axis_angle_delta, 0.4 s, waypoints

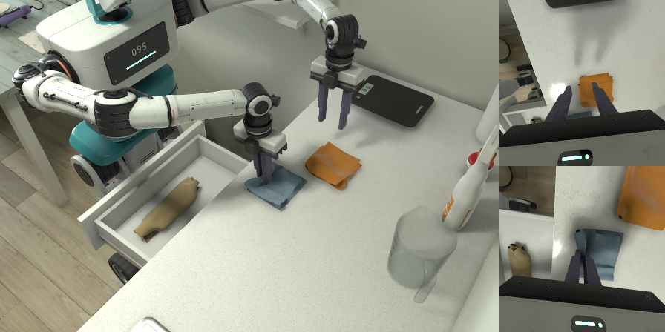R 535 32 925, 8 2 -100, 100 3 8, 9. L 597 250 1007, 7 -8 -99, 100 4 7, 50. Base. Camera 1031 -591 1837, -45 51 -74, 77 64 -3

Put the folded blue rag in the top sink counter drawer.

right position: -1.0 -0.1 6.4; rotation: 0.45 -0.76 0.47 4.1; gripper: 0.8
left position: 0.0 0.0 0.0
base: 0.0 0.0 0.0
